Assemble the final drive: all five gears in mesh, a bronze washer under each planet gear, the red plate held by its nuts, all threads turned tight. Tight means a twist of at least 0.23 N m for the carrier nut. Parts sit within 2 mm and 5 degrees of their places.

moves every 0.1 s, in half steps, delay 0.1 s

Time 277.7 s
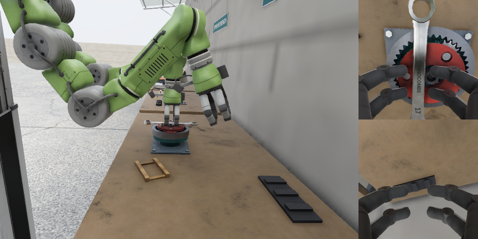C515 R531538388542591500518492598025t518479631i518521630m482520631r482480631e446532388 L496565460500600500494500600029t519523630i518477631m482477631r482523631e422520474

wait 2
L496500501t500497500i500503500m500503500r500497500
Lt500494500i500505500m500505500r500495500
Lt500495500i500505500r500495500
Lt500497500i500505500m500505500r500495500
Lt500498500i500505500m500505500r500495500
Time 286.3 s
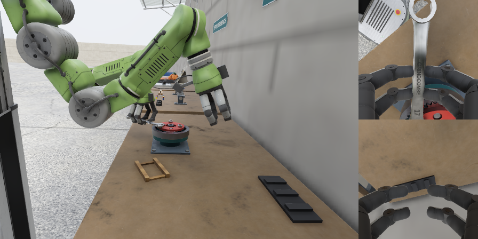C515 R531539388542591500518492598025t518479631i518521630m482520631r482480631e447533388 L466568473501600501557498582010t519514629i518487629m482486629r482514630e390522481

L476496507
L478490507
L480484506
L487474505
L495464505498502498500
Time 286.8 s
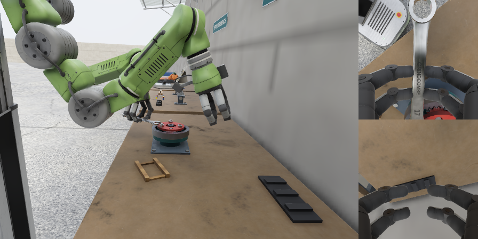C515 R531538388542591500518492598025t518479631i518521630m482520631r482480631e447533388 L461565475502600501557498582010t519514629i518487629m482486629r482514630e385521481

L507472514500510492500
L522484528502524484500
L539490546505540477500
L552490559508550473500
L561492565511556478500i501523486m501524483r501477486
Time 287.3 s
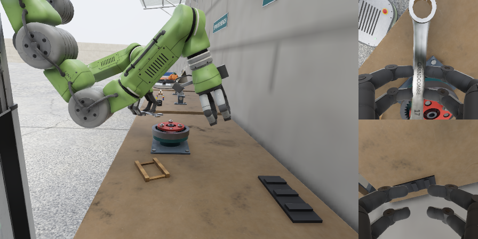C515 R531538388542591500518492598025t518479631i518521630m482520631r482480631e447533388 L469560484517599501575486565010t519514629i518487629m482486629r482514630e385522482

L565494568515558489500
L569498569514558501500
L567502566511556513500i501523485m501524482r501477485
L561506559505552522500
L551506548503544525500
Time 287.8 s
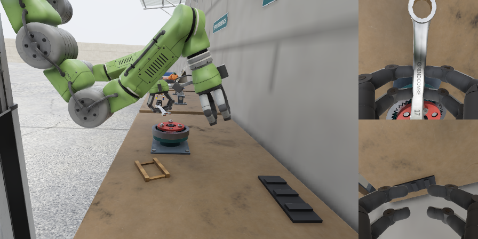C515 R531538388542591500518492598025t518479631i518521630m482520631r482480631e447533388 L488562502511599500598490514010t519514629i518487629m482486629r482514630e404516487

L537502537499532520500
L523502526499522514500
L509512512501512506500i501523485m501524483r501477486
L499522504
L496526499
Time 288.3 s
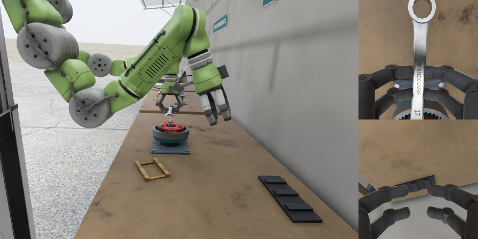C515 R531538388542591500518492598025t518479631i518521630m482520631r482480631e447533388 L493565507501600499600499500010t519514629i518487629m482486629r482514630e417511491

L496522499
L498512500500500500500
hold
Li501523485m501524483r501477486
Li501523485m501524483r501477486
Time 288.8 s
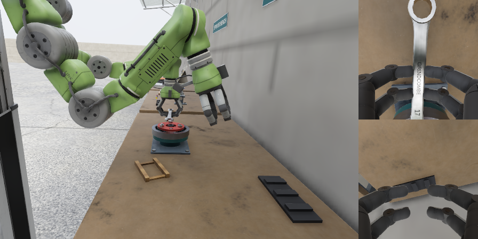C515 R531538388542591500518492598025t518479631i518521630m482520631r482480631e447533388 L493568506501600499600499500010t519514629i518487629m482486629r482514630e416513491

Li501523485m501524483r501477486
L499498496500500498500i501523485m501524483r501477486
L500498492i501523485m501524483r501477486
L498498489498498498500i501523485m501524483r501477486
L498496491i501523485m501524483r501477486e498496498
L501496494500502500500i501523485m501524483r501477486e504492499
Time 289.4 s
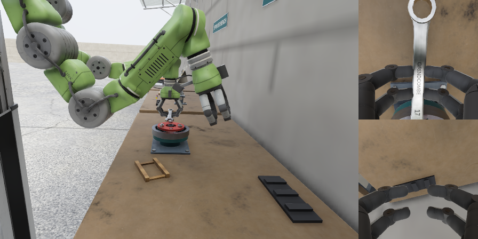C515 R531538388542591500519492598025t518479631i518521630m482520631r482480631e447533388 L493568504502600499600498501010t519514629i518487629m482486629r482514630e416513490

L507498497500504500500i501523485m501524483r501477486e510494500
L508498500500506500500i501523485m501524483r501477486e514496501
L508498500500506500500i501523485m501524483r501477486e514496503
L510496500500506498500i501523485m501524483r501477486e514494501
L511498498500508498500i501522485m501524483r501477486
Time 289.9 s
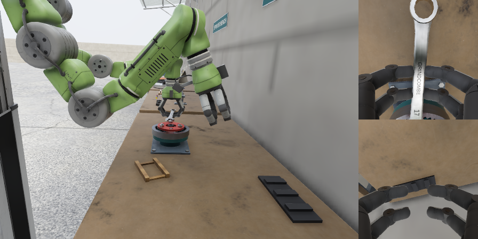C515 R531538388542591500518492598025t518479631i518521630m482520631r482480631e447533388 L495568504502600499600498496010t519515629i518488629m482486629r482513630e418512490

L509498498500508500500t499486491i501522485m501524483r501477485
L507498495500508500500i501522485m501524483r501477486
L506498493500508500500i501522485m501524483r501477485
L504498491500508500500i501521486m501524483r501477486
L502498490500506500500t501486492i501522486m501524483r501477486
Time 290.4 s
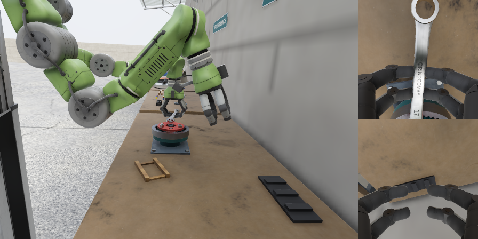C515 R531538388542591500518492598025t518479631i518521630m482520631r482480631e446533388 L498568503502600499599498487010t517515629i518488629m482486629r482514630e420511490

L498498489i501522486m501524483r501477486
L496496489i501522486m501524484r501477486
L496496489t501486491i501522486m501524483r501477485
L498498491i501522486m501524483r501476485
hold
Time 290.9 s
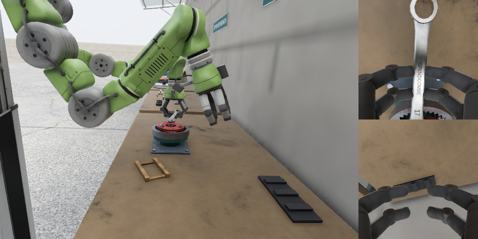C515 R531538388542591500518492598025t518479631i518521630m482520631r482480631e446533388 L498568500502600499599498486011t519515629i518488629m482487629r482514630e420511489

hold
hold
L504496499500510500500
L513496497500520500500
L522498495500530500500i501522486m501524484r501476485
L525498491500536498500t499486491i501522486m501524484r501476485
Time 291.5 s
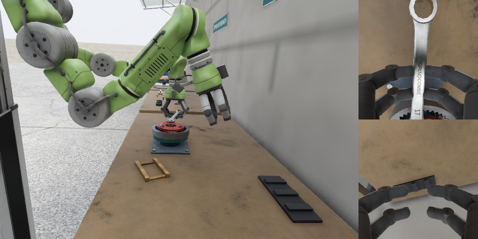C515 R531538388542591500518492598025t518479631i518521630m482520631r482480631e446533388 L500568499502600499597498476011t519515629i518488629m482487629r482514630e423509489

L527498490500538498500i501522486m501524484r501476485
L525498487500538500500i501522486m501523484r501476485
L524496485500538500500i501522486m501524484r501476485
L522496483500538500500i501522486m501524484r501476485
L523498481498536498500i501522486m501524484r501476485
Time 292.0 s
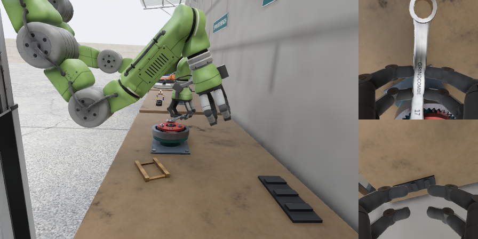C515 R531538388542591500518492598025t518479631i518521630m482520631r482480631e446533388 L508568496501600499581498442011t518515629i518488629m482487629r482514630e430505488

L521498478498536498500i501522485m501524483r501476484
L519496478500536498500i501522485m501524483r501476484
L518496475500536500500i501522485m501524483r501476484
L518496473500538500500i501522486m501524484r501476485
L516496473500536500500
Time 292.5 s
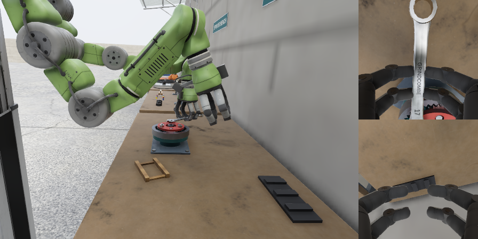C515 R531538388542591500518492598025t518479631i518521630m482520631r482480631e446533388 L513568491501600498561498421010t518514629i518488629m482487629r482514630e436501486

L512498476500530498500
L506496481500522498500
L503496486
L500498492
hold
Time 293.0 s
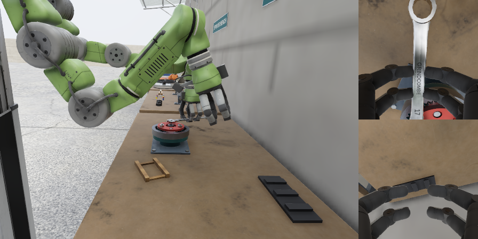C515 R531538388542591500518492598025t518479631i518521630m482520631r482480631e446533388 L516568487501600498544498410010t518514629i518487629m482486629r482514630e438500485

hold
L493498503500494500500
L492498508500488500500
L495498511
L502496511500496500500
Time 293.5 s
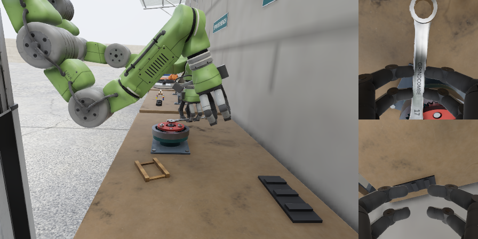C515 R531539388542591500519492598025t518479631i518521630m482520631r482480631e446533388 L516568488501600498549498413010t518514629i518488629m482486629r482514630e438500485

L509496514
L513496517
L513490517
L511482515
L506472510
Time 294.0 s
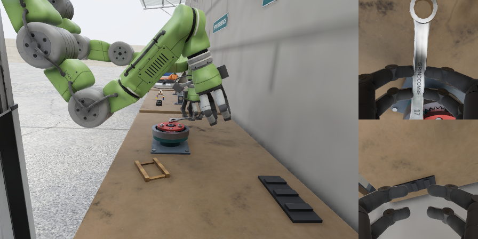C515 R531539388542591500518492598025t518479631i518521630m482520631r482480631e446533388 L519566492501600498549498413010t518514629i518488629m482486629r482514630e441497487

L501462504
L498472502
hold
hold
hold
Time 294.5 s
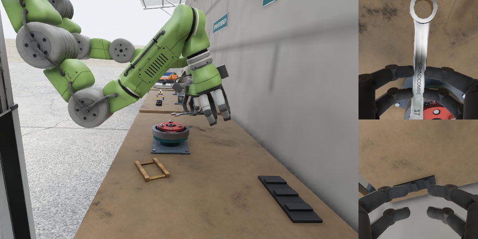C515 R531538388542591500518492598025t518479631i518521630m482520631r482480631e446533388 L520562492501600498549498413010t518514629i518488629m482486629r482514630e442495487

L492486508501496494500
L485474519503492488500
L470470540506482475500
L458468560506474462500e403570511
L449468571505468458500
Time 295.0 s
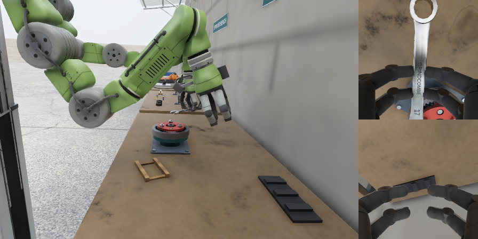C515 R531539388542591500518492598025t518479631i518521630m482520631r482480631e447533388 L516556500519598503558491419010t518514629i518488629m482486629r482514630e427504489

L448468576503466458500
L449472579502466466500
L451478579497466475500
L455482580495466487500
L455484580495464495500
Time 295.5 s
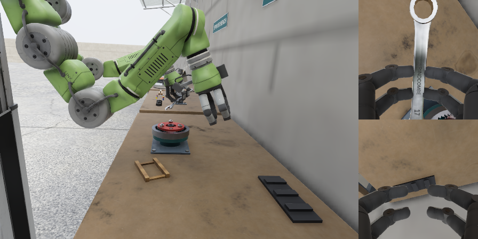C515 R531538388542591500518492598025t518479631i518521630m482520631r482480631e447533388 L504549521543590512575472441010t518514629i518488629m482486629r482514630e406516491

L453490580494464499500
L451496579494466499500
L451502579494466501500
L454506578494466501500
L460506567494470499500
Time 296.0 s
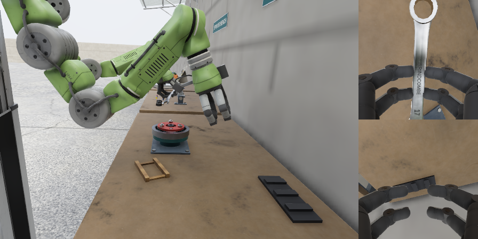C515 R531538388542591500518492598025t518479631i518521630m482520631r482480631e447533388 L491549544538590520590468472010t518514629i518488629m482486629r482514630e402516496

L467508556496476499500
L474506541498482500500
L481504529498488500500
L489500514500492500500
Lr500476484
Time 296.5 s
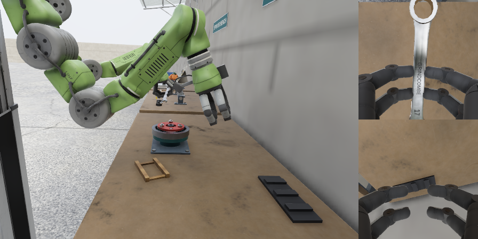C515 R531538388542591500518492598025t518479631i518521630m482520631r482480631e447533388 L486551553536590523593467484010t518514629i518488629m482486629r482514630e401517498

hold
hold
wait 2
L500498498
hold
L498498498
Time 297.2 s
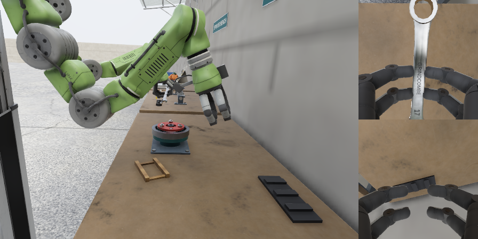C515 R531538388542591500518492598025t518479631i518521630m482520631r482480631e447533388 L486551553536590523593467484010t518514629i518488629m482486629r482514630e402517498

hold
hold
B500499499
B499492490
B496479473
B492464456
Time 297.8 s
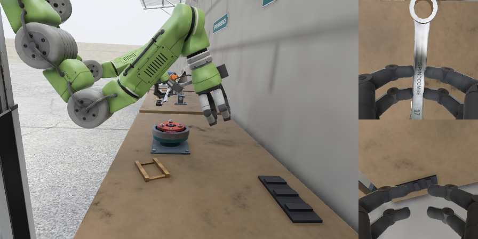C515 R530538381542590497522493597025t518479631i518521631m482520631r482480631e446533382 L490552547537591521592467481010t518514629i518488629m482486629r482514630e404517493

B490454444
L499488479502500500500 B489450439
B490453442
B492462452
B495475468
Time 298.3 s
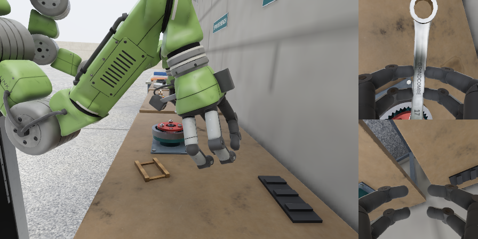C515 R517539318541591490542491590025t518479631i518521630m482520631r482480631e436533344 L514550489540590515586468461010t518514629i518488629m482486629r482514630e418517462

L497506522
hold
hold
hold
hold
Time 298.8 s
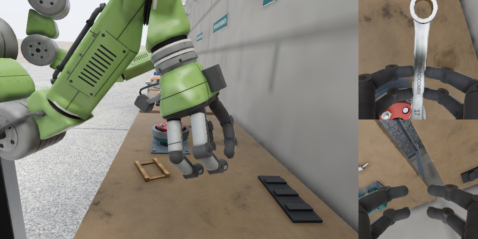C515 R516538321541591488543492590025t518479631i518521630m482520631r482480631e435533341 L515551492540591513586467461010t518514629i518488629m482486629r482514630e419517459

hold
hold
hold
hold
hold
